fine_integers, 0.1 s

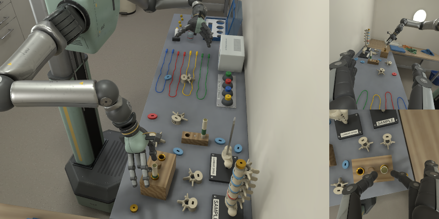R 468 -479 963, 41 -3 -91, -4 -100 1, 29, tips 0 -24 145, 23 93 137, 0 23 147, -23 92 137. L 474 165 1084, 9 -99 -7, -99 -10 12, 126, tips 0 76 145, 23 -74 147, 0 -74 147, -23 -74 147. Camera 683 -1062 1781, -20 70 -68, 96 27 0
46807,-47893,96270,30531,-498,6527,2900,0,-2414,14460,2303,9269,13729,0,2256,14651,-2303,9206,13716,47364,16460,108392,13833,-11160,11506,12610,0,7576,14485,2303,-7410,14652,0,-7410,14652,-2303,-7410,14652

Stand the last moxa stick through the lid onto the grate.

45896,-46624,98586,30546,-412,6517,2972,0,-2416,14454,2303,10042,13085,0,2313,14647,-2303,10048,13055,47314,16455,108413,13828,-11164,11518,12610,0,7576,14485,2303,-7410,14652,0,-7410,14652,-2303,-7410,14652
